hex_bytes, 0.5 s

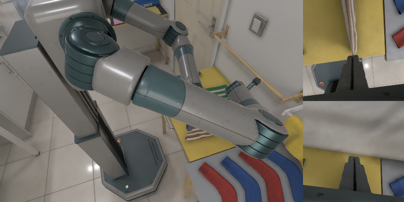R 475 750 533, 64 75 18, 28 -1 -96, 2. L 119 755 430, 1 100 -2, 29 -2 -96, 2. Base. Camera 1641, -7 77 63, 100 9 0

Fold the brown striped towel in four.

7035D991F7427AE772FE58005D296E6397E27EDFFF800800800
